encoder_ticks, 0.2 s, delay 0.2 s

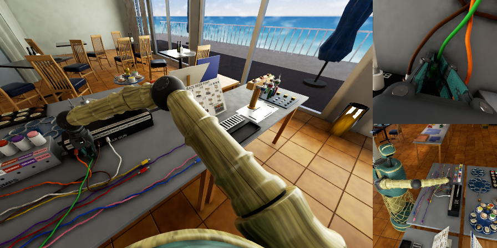R joints 105 -15 64 67 -63 -70 53, 709 372 840, 0 0 -100, -36 93 0, 16. Torso joints 566. Base. Camera 134 -19 1426, 76 -18 -62, -22 -97 0
3242,1879,2775,2814,1327,1257,2647,16,566,0,0,2048

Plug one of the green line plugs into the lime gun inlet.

3293,1900,2763,2916,1242,1355,2728,0,566,0,0,2048
